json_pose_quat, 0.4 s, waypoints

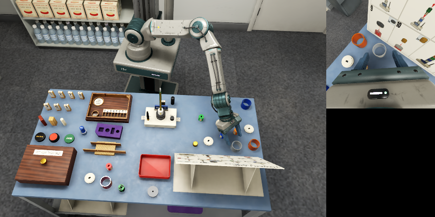R 492 611 74, 38 47 -79, 78 -62 0, 69. Base. Camera 1119 402 1234, -52 -12 -84, -23 97 0
{"arm": {"position": [0.492, 0.611, 0.074], "rotation": [0.138, -0.853, -0.411, -0.290], "gripper": 0.069}, "base": [0.000, 0.000, 0.000]}

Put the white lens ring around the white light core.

{"arm": {"position": [0.506, 0.637, 0.069], "rotation": [0.147, -0.840, -0.436, -0.289]}}
